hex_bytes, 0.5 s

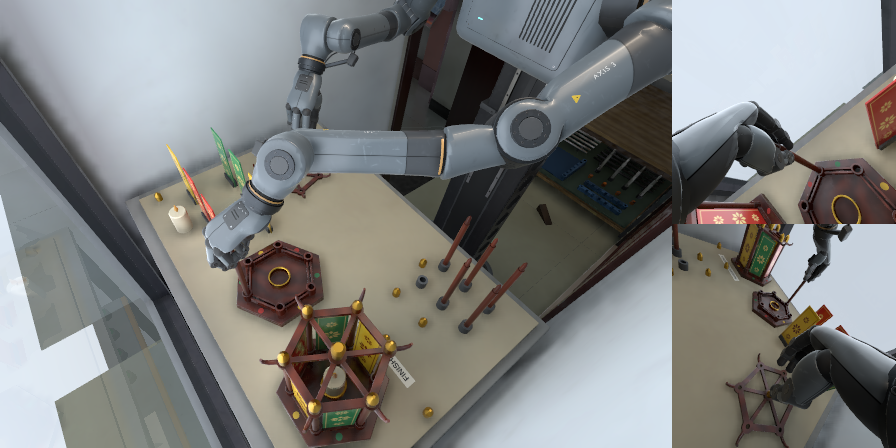R -48 581 742, 2 100 0, -40 0 -92, 30, tips 17 24 124, 26 70 124, 6 69 124, -13 40 67. L -161 554 348, -2 100 -3, 84 3 54, 1, tips 17 -38 123, 24 -56 124, 6 -57 124, -14 -43 56. Base. Camera 748, 3 79 61, 100 -4 0

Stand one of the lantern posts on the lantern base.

800800800800800800B0C8008008008008008008008008008008008007FF80781F800800800FFF80080080080080080080080D7F9800800800800800800
